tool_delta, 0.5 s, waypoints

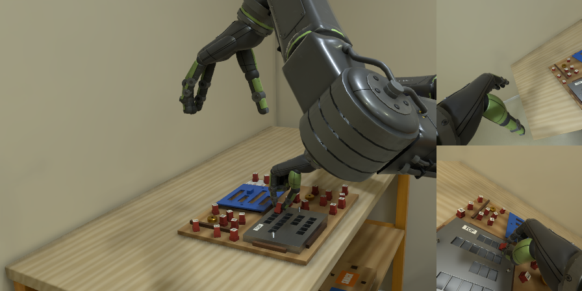R 131 461 1068, -20 98 -4, -82 -15 56, 2, tips 16 35 124, 16 58 126, 7 45 63, -10 43 56, -22 41 51. L 9 146 744, 0 100 0, 91 0 -41, 96, tips 15 12 123, 21 -106 124, 4 -106 125, -13 -107 122, -28 -104 102. Base. Camera 515, -1 27 96, 100 5 0

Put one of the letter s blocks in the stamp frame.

R505502508515484500498t501512496i502488496m500500500r500500500l501499501 L499500500500500500500 B500500500
